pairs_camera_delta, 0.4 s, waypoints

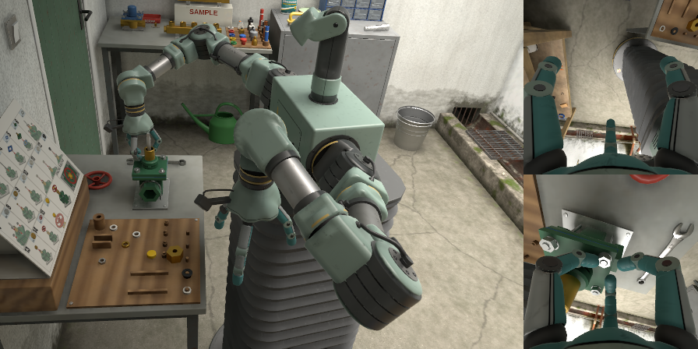R -390 -62 1521, 1 86 50, 13 -50 85, 27, tips 0 -26 135, 16 9 132, -17 9 132. L -22 131 858, -9 81 57, -73 -45 52, 142, tips 0 82 147, 71 -41 147, -71 -41 147. Base. Camera 967, 9 -81 -57

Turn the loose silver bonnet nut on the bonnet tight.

R: position x=-7 y=+20 z=-26 rotation rx=+0.2 ry=+0.3 rz=+0.5 grip=-5 thumb thumb_x=+0 thumb_y=+7 thumb_z=-3 index index_x=+0 index_y=+1 index_z=+0 middle middle_x=+0 middle_y=+0 middle_z=+0 | L: position x=-6 y=-1 z=+1 rotation rx=+0.1 ry=+0.1 rz=-0.2 | base forward=+0 left=+0 turn_left=-0.1
